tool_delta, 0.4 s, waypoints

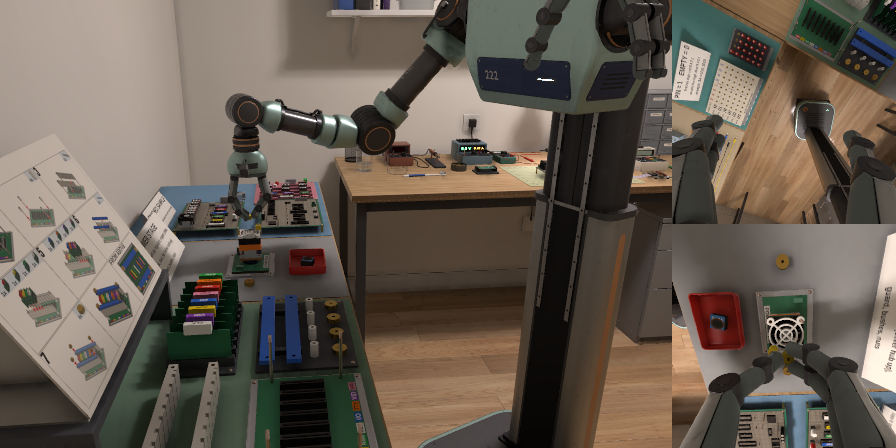R -200 397 1221, 1 100 0, -99 1 -10, 2, tips 0 -9 146, 12 10 147, -12 11 147. L 271 31 625, 0 100 0, -48 0 88, 126, tips 0 75 145, 12 -74 147, -12 -74 147. Base. Camera 526, 0 33 94, 100 0 0

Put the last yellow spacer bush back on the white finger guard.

R534521503500500500498t500504499i500498500m500496498 L500500500500500500500 B500500500
